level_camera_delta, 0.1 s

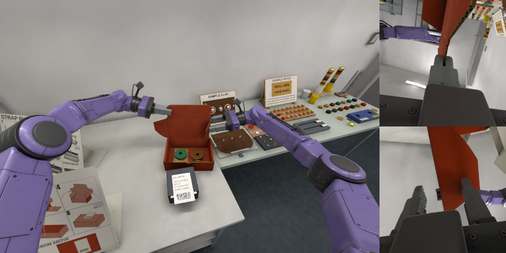R 101 459 516, -97 26 -2, 2 0 -100, 54. L -93 382 519, 97 26 1, -1 0 100, 2. Base. Head -2 42. Camera 633, 0 67 74, 100 0 0

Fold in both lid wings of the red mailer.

R471500506500500500501 L500500501500499500498
